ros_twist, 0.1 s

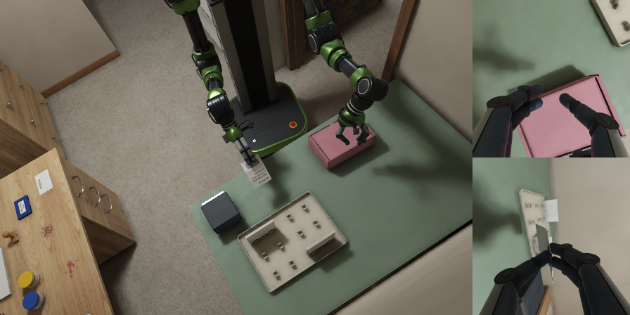R 654 -222 1022, 94 15 -32, 31 5 95, 0, tips 0 -8 144, 12 4 146, -12 3 146. L 730 160 996, 32 0 -95, -33 -94 -12, 24, tips 0 21 145, 12 -20 147, -12 -20 147. Base. Camera 1245 -246 2189, -47 -2 -88, 33 92 -19

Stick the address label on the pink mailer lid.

right_twist: {linear: {x: -0.013, y: 0.277, z: 0.009}, angular: {x: 0.00, y: 0.00, z: 0.00}}
right_gripper: {position: 0.000}
right_thumb: {thumb_x: 0.000, thumb_y: 0.000, thumb_z: 0.000}
right_index: {index_x: 0.000, index_y: 0.000, index_z: 0.000}
right_middle: {middle_x: 0.000, middle_y: 0.000, middle_z: 0.000}
left_twist: {linear: {x: 0.000, y: 0.000, z: 0.000}, angular: {x: 0.00, y: 0.00, z: 0.00}}
left_gripper: {position: 0.024}
left_thumb: {thumb_x: 0.000, thumb_y: 0.000, thumb_z: 0.000}
left_index: {index_x: 0.000, index_y: 0.000, index_z: 0.000}
left_middle: {middle_x: 0.000, middle_y: 0.000, middle_z: 0.000}
cmd_vel: {linear: {x: 0.000, y: 0.000}, angular: {z: 0.00}}
